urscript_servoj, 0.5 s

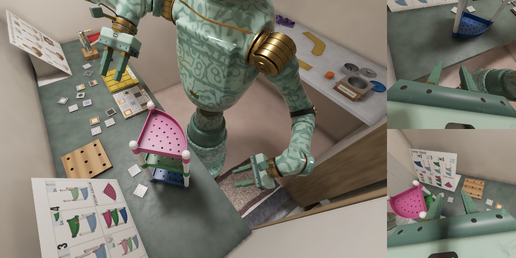R joints 111 36 -84 130 90 -98 -71, 455 -59 406, 73 26 -63, 33 -95 -1, 44. L joints -28 31 40 122 -126 93 -84, 310 392 118, 53 -49 -69, -71 -70 -5, 40. Torso joints 404. Base. Camera 587 415 754, -41 -38 -83, -71 70 3
servoj([1.9318, 0.6240, -1.4713, 2.2738, 1.5777, -1.7041, -1.2329]) # right
rq_move(152) # right
servoj([-0.4924, 0.5392, 0.6931, 2.1327, -2.2034, 1.6149, -1.4728]) # left
rq_move(162) # left
set_torso([0.404])
set_base([0.000, 0.000, 0.0000])

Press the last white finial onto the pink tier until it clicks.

halt
